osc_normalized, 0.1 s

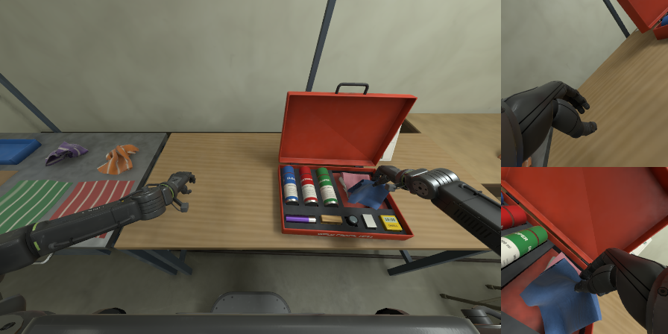R 506 -473 118, 14 -1 -99, 99 -6 14, 0, tips 12 31 106, 17 44 106, 2 42 107, -11 39 103, -24 40 92. L 495 228 108, 33 -6 -94, -93 17 -34, 24, tips 13 -21 105, 17 -58 105, 4 -58 105, -10 -58 102, -23 -60 92. Base. Head 0 49. Camera 131 -1 636, 66 0 -75, 0 -100 0

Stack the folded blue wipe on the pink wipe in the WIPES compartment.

[0.036, 0.001, -0.022, 0.001, 0.034, 0.000, 1.00, 0.000, 0.000, 0.000, 0.000, 0.000, 0.000, 0.000, 0.000, 0.000, 0.000, 0.000, 0.000, 0.000, 0.000, 0.000, 0.000, 0.000, 0.000, 0.000, 0.000, 0.000, 0.41, 0.000, 0.000, 0.000, 0.000, 0.000, 0.000, 0.000, 0.000, 0.000, 0.000, 0.000, 0.000, 0.000, 0.000, 0.000, 0.000, 0.000, 0.000, 0.000, 0.000]
